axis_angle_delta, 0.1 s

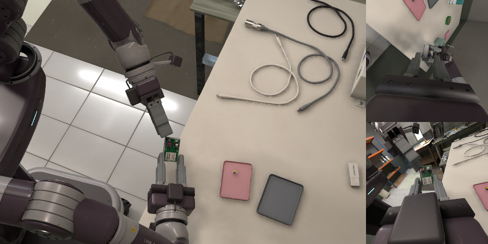R 501 49 145, -29 95 -8, 92 26 -30, 34. L 471 103 185, 51 -59 -62, 39 -48 78, 34. Camera 686 -344 1123, -17 45 -88, 96 27 -5

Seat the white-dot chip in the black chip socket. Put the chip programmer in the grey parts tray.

right position: 0.0 0.0 0.0; gripper: 2.4
left position: 0.6 -0.2 -0.4; rotation: 0.00 0.09 -1.00 0.2; gripper: 4.5
